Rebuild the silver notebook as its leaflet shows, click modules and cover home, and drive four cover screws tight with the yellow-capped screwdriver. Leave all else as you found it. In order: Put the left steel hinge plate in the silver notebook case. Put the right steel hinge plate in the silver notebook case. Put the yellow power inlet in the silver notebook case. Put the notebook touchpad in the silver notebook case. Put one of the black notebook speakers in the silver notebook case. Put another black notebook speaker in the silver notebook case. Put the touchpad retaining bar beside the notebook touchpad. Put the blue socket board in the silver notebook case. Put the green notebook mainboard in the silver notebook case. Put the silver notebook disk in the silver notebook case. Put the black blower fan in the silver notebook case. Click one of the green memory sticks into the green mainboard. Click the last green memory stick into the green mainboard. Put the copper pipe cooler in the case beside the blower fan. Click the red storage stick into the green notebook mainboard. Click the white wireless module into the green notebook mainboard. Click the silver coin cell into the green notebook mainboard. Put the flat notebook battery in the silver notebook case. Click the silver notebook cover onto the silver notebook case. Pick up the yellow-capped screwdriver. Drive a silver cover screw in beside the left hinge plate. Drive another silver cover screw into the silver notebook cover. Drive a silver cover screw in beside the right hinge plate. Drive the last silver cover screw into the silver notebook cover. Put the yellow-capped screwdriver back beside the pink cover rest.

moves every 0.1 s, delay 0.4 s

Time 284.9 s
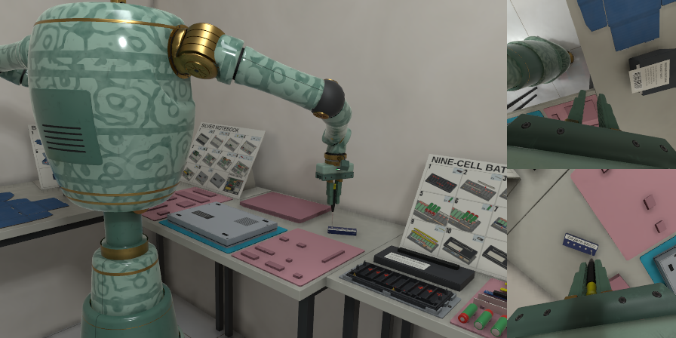C513 R563601574500600500407500464014e544515512 L353579622500600500475500597022e294492595

R500499500
hold
R500500500
R500501500
R500502500
R500503500
R500504500
R500503500
R500502500
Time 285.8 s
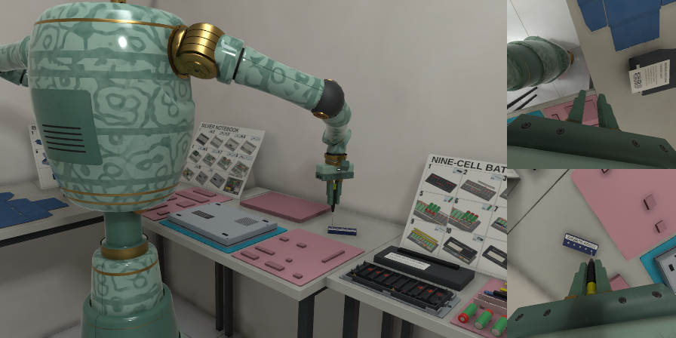C513 R563602574500600500407500464014e544515512 L353579622500600500475500597022e294492595

hold
hold
hold
hold
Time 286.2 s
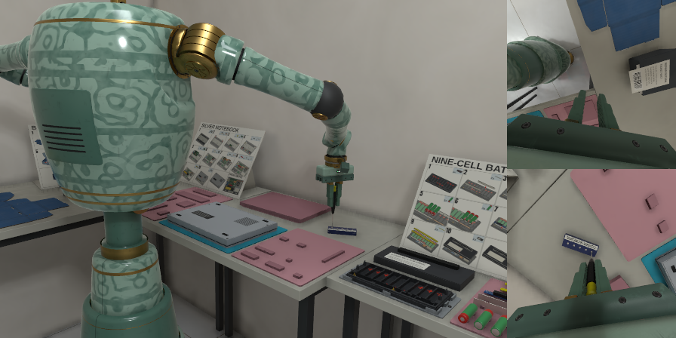C513 R563603574500600500407500464014e543516513 L353579622500600500475500597022e294492595

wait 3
R500499500
hold
R500498500
hold
R500497500
R500497499
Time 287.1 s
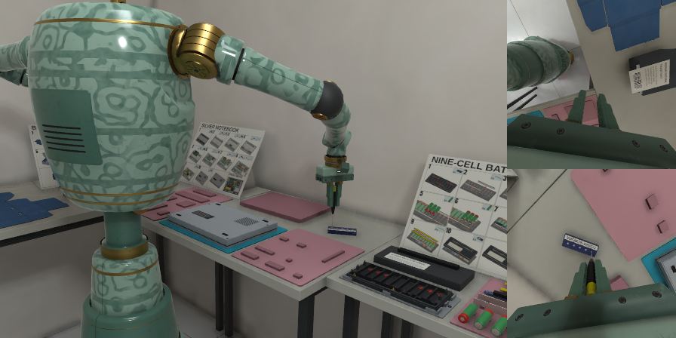C513 R563603574500600500407500464014e543516513 L354579622500600500475500597022e294492595

R500496499
R499496500
hold
R500499499499501500500
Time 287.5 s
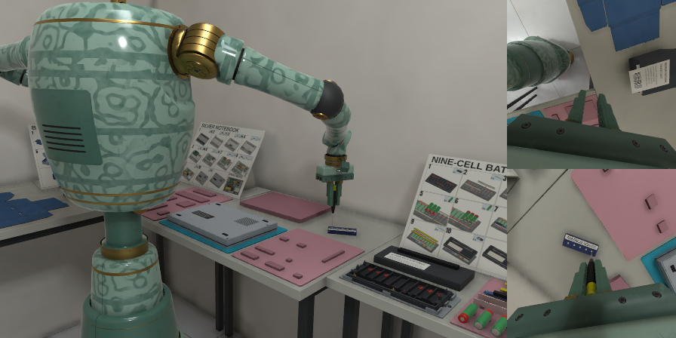C513 R563602574500600500407500464014e544515512 L353579622500600500475500597022e294492595

hold
R500500500500500500500
hold
hold
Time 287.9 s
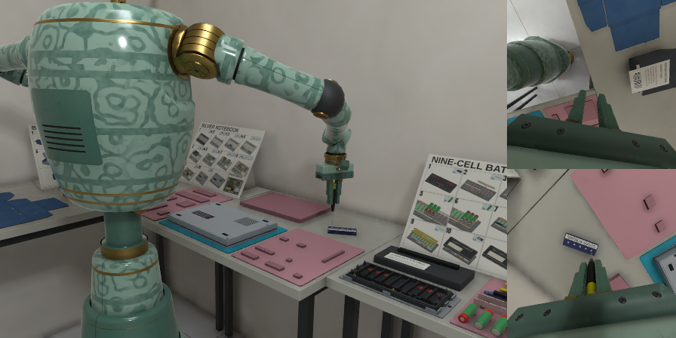C513 R563601574500600500407500464014e544515512 L353579622500600500475500597022e294492595

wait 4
R500501500
R500502500
R500503500500500499500
R499503500
R499503499
R500503499
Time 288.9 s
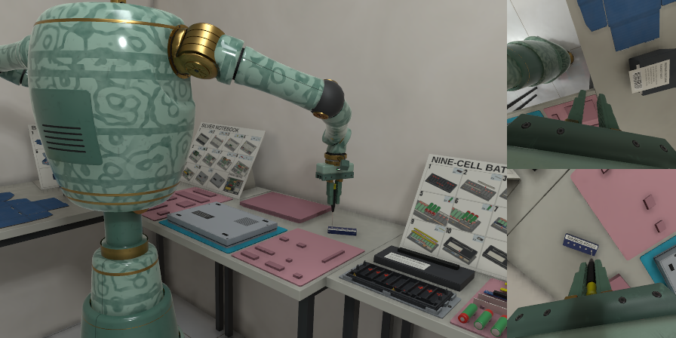C513 R563602574500600500407500464014e544515512 L353579622500600500475500597022e294492595

hold
hold
hold
hold
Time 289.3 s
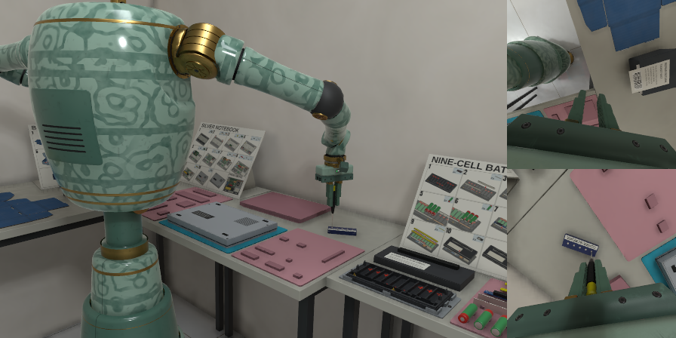C513 R563603574501600500407500464014e543516513 L353579622500600500475500597022e294492595

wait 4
R500499500
R500498500
hold
R500497500
hold
R500497500
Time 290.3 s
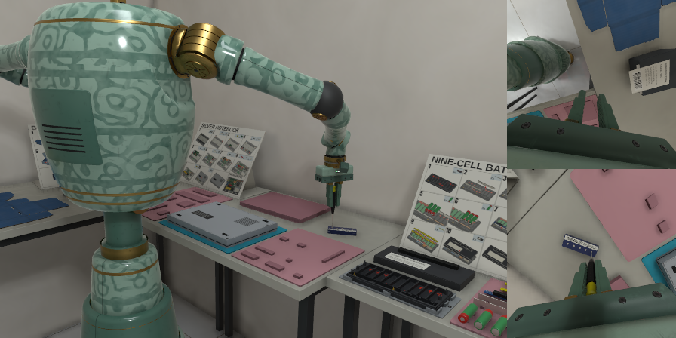C513 R563603574501600500407500464014e543515513 L354579622500600500475500597022e294492595

R500497500
R500496500
hold
hold
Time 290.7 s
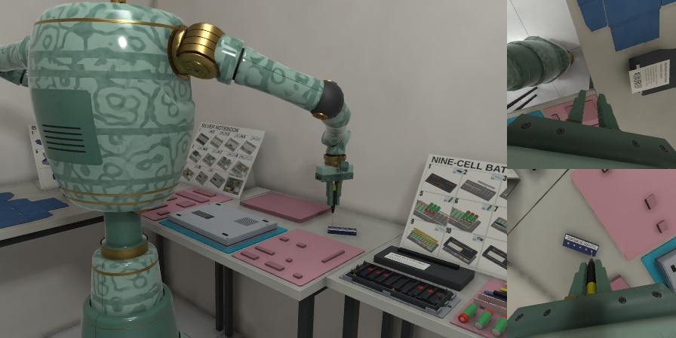C513 R563602574501600500407500464014e543515512 L353579622500600500475500597022e294492595

hold
hold
hold
hold
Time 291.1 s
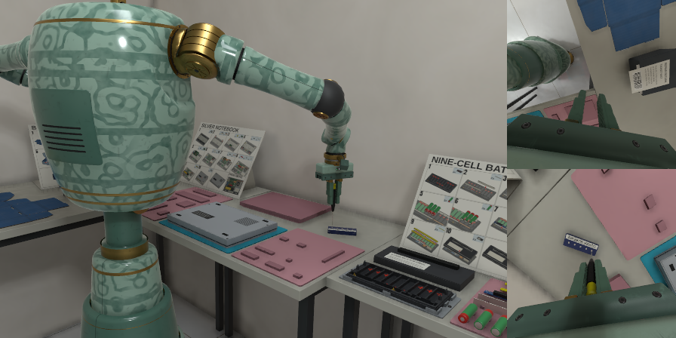C513 R563601575501600500407500464014e544515512 L353579622500600500475500597022e294492595

hold
hold
R500500499
R500502499
R500503499
R500503500
R500502500
R499502500
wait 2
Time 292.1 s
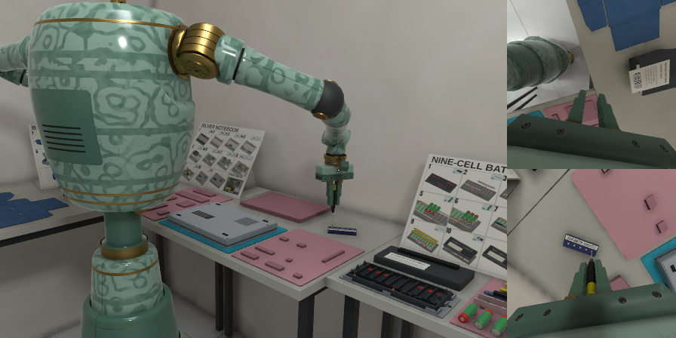C513 R563603574501600500407500464014e543515512 L353579622500600500475500597022e294492595

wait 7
R500499500
R500498500
R500497499
hold
R500498500
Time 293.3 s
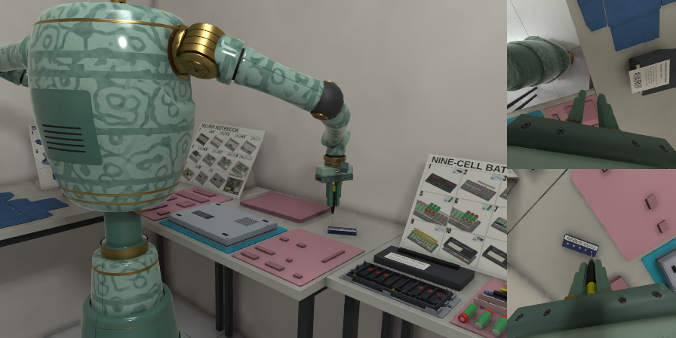C513 R563603574501600500407500464014e543516512 L353579622500600500475500597022e294492595

R500497500
R500496500
hold
hold
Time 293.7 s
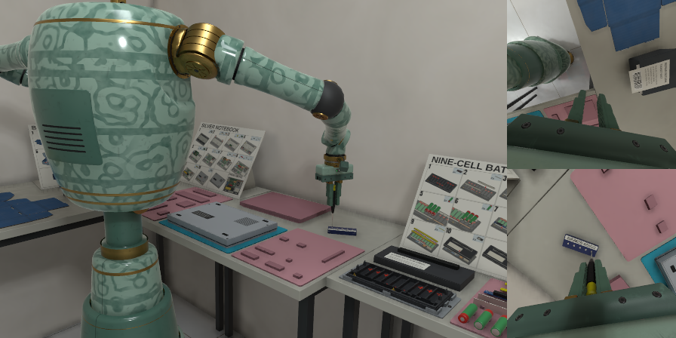C513 R563602574501600500407500464014e544515512 L353579622500600500475500597022e294492595

R500499500
hold
hold
hold
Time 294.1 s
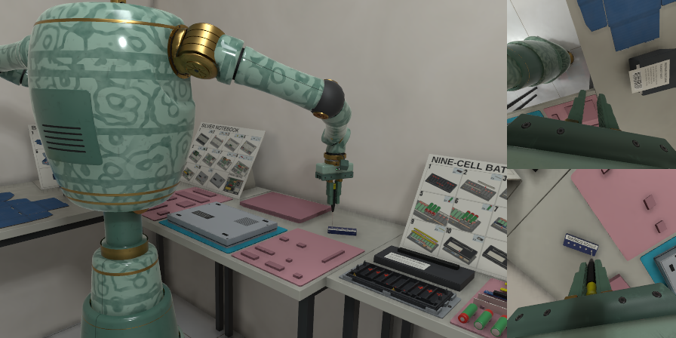C513 R563601574501600500407500464014e544515512 L353579622500600500475500597022e294492595

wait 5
R500501499
R500502499500500501500
R500503500
R500503500
R500503500
R500502500
R500501500
hold
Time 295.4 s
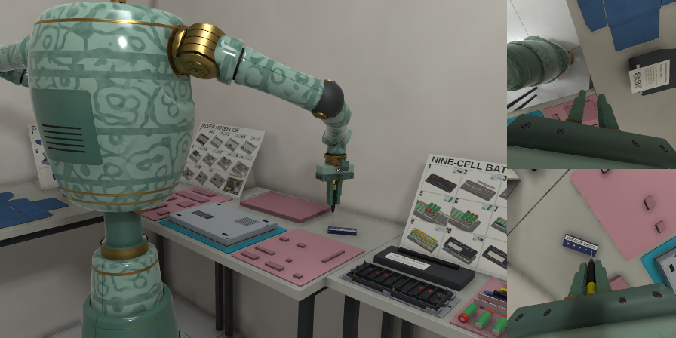C513 R563602574500600500407500464014e543515512 L354579622500600500475500597022e294492595

hold
hold
hold
hold
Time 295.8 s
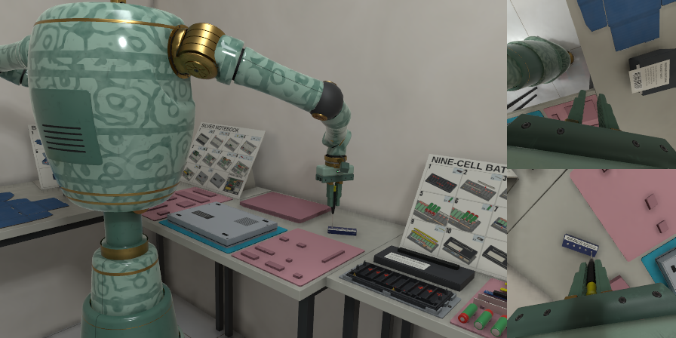C513 R563603574500600500407500464014e543516513 L353579622500600500475500597022e294492595

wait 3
R500498500
hold
R500498500
R499498499
R499497499
R500496500
R500496500
R500497500
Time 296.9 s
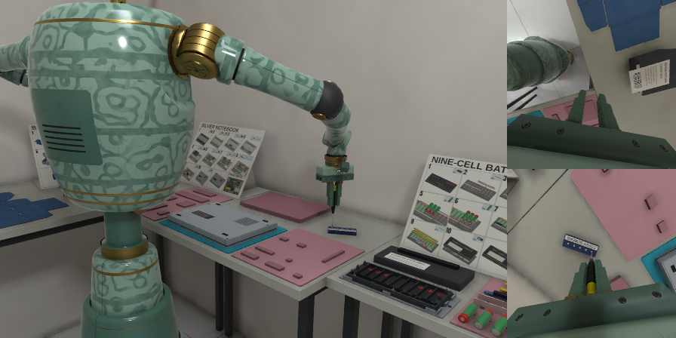C513 R563602574500600500407500464014e543515512 L353579622500600500475500597022e294492595

hold
hold
hold
hold
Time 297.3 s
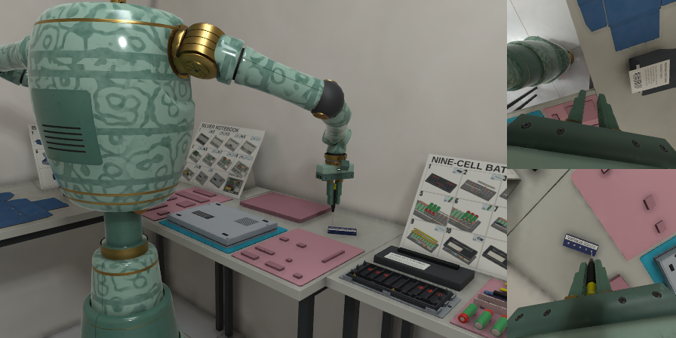C513 R563601574500600500407500464014e544515512 L353579622500600500475500597022e294492595

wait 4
R500501500
R500502500
R500503500
R499503500
R499503500
R500502500
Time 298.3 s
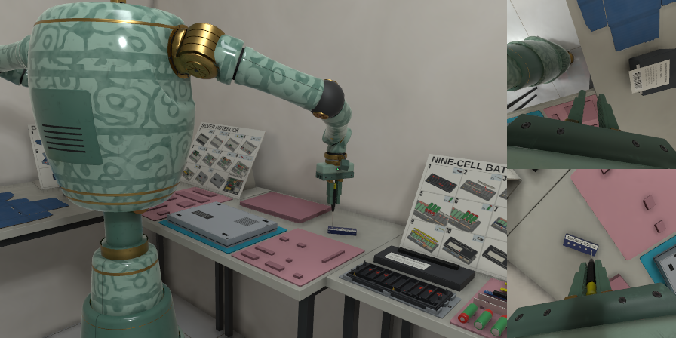C513 R563601574500600500407500464014e544515512 L353579622500600500475500597022e294492595

R500501500
hold
hold
hold
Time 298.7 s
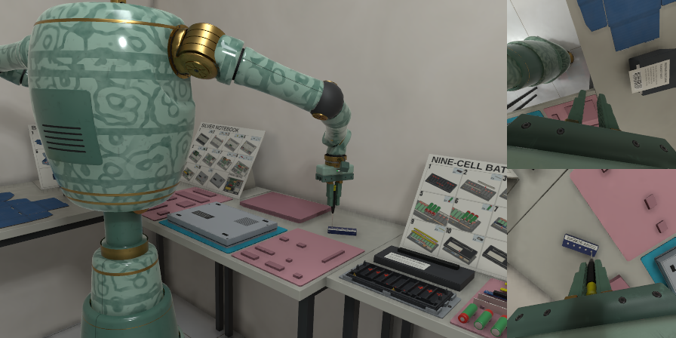C513 R563603574500600500407500464014e543516513 L353579622500600500475500597022e294492595

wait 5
R500498500
hold
R500498500
R500498499
R500497499
R500496500
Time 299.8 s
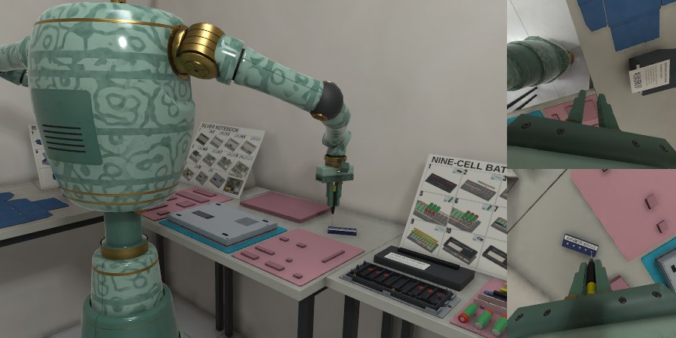C513 R563603574500600500407500464014e543516513 L353579622500600500475500597022e294492595

R500496500
hold
R500499500
hold
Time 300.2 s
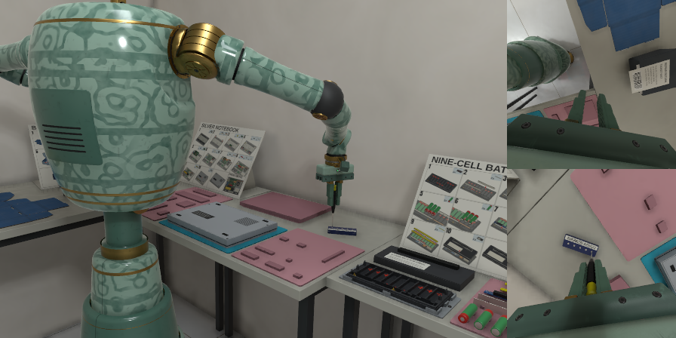C513 R563602574500600500407500464014e544515512 L353579622500600500475500597022e294492595

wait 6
R499501500
R499502500500500499500
R500503499
R500503499
R500503500
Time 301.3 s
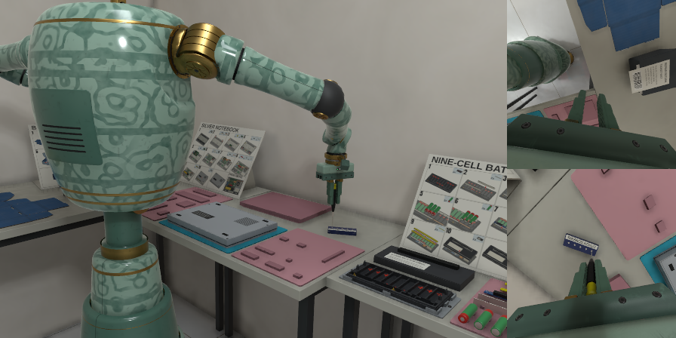C513 R563601574500600500407500464014e544515512 L353579622500600500475500597022e294492595

R500502500
hold
hold
hold
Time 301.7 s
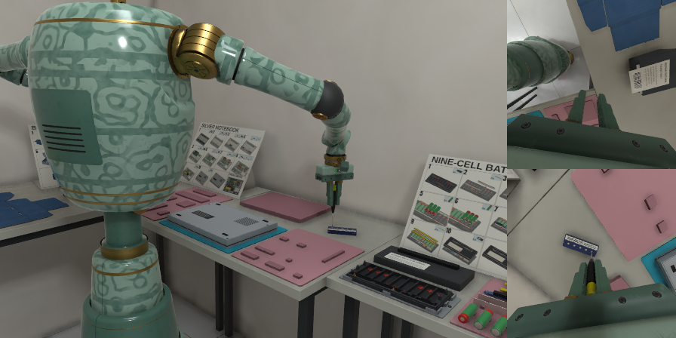C513 R563603574501600500407500464014e543516512 L353579622500600500475500597022e294492595

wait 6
R499498500
hold
R500498500
R500498500
R500497500
